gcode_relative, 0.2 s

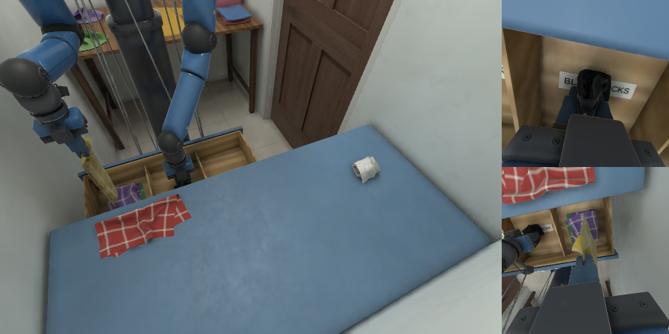R 287 -244 929, 0 0 -100, 0 -100 0, 3. L 292 -19 654, 0 0 -100, 0 -100 0, 27. Base. Camera 868 -17 1444, -55 27 -79, 41 91 2

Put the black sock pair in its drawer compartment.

T1 G91 G1 X0.0 Y0.0 Z0.0 A0.0 B0.0 C0.0 S0.0
T2 G91 G1 X0.0 Y0.0 Z0.0 A0.0 B0.0 C0.0 S32.2
